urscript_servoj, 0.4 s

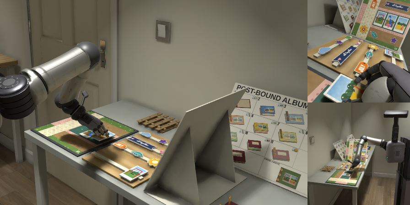R joints 109 17 36 100 78 83 23, 507 -186 846, 52 -20 -83, -36 -93 1, 25, tips 13 12 105, 13 63 106, 5 37 57, -9 35 50. Torso joints 760. Base. Camera -723 -888 1509, 87 35 -35, 38 -92 3
servoj([1.9071, 0.2987, 0.6197, 1.7466, 1.3570, 1.4528, 0.4036])
rq_move(175)
set_thumb([0.013, 0.012, 0.105])
set_index([0.013, 0.063, 0.106])
set_middle([0.005, 0.037, 0.057])
set_ring([-0.009, 0.035, 0.050])
set_torso([0.760])
set_base([0.000, 0.000, 0.0000])

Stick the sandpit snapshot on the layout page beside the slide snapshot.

servoj([1.7978, 0.2142, 0.6374, 1.5763, 1.3630, 1.4308, 0.3772])
rq_move(222)
set_thumb([0.013, 0.019, 0.104])
set_index([0.014, 0.056, 0.104])
set_middle([0.005, 0.037, 0.054])
set_ring([-0.009, 0.036, 0.048])
set_base([0.000, 0.000, 0.0002])
